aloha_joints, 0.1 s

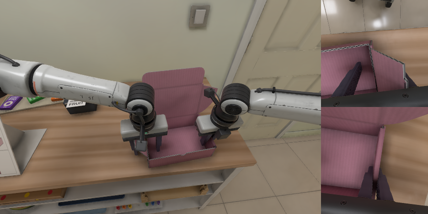R joints 85 38 -99 107 74 -74 -124, 466 -134 17, 16 4 -99, 28 -96 1, 9. L joints 93 26 -107 109 -96 75 -80, 407 83 23, 6 2 -100, -28 96 1, 68. Torso joints 389. Base. Head 6 45. Camera 151 8 501, 71 7 -70, 10 -99 0
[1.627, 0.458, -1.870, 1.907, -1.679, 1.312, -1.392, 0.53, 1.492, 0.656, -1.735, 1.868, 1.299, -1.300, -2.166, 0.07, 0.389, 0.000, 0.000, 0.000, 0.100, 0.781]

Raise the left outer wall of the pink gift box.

[1.624, 0.462, -1.873, 1.913, -1.694, 1.301, -1.386, 0.22, 1.494, 0.650, -1.737, 1.866, 1.297, -1.307, -2.162, 0.00, 0.389, 0.000, 0.000, 0.000, 0.100, 0.781]
